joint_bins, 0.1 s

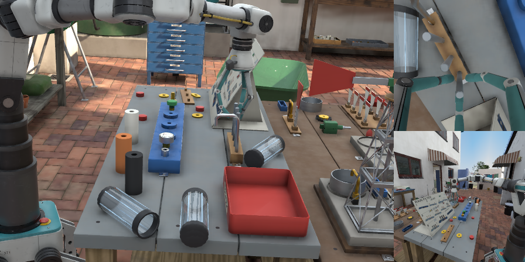R joints 118 54 -125 66 -72 81 87, 631 -431 96, -1 -1 -100, -17 99 -1, 23, tips 0 -18 198, 17 10 198, -15 8 198. Torso joints 279. Base. Camera -60 -1663 574, 39 85 -36, 92 -40 6

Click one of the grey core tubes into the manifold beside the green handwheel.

128 128 128 128 128 128 128 45 128 128 128 128 128 128 128 128 128 128 128 128 128
